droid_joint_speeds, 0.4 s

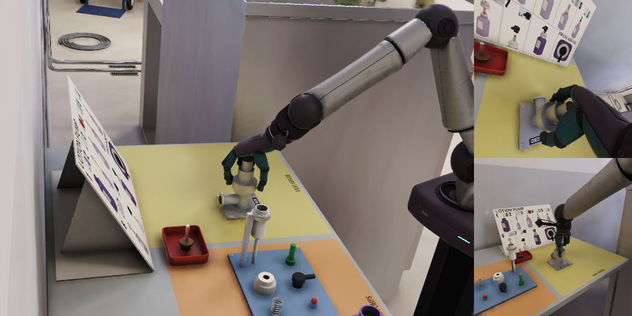R joints 50 30 30 98 -60 36 71, 534 -287 75, -2 1 -100, 58 -81 -2, 60, tips 15 9 125, 24 84 126, 6 85 126, -10 40 66, -22 39 59. Torso joints 619. Base. Camera 1341 668 821, -55 -68 -48, -81 57 11

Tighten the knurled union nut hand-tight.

[1.09, 0.78, 1.33, -0.22, 0.46, 0.20, -2.48, 0.37, 0.000, 0.000, 0.000, 0.000, 0.000, 0.000, 0.000, 0.000, 0.000, 0.000, 0.000, 0.000, 0.000, 0.000, 0.000, -0.001, 0.000, 0.000, 0.000]
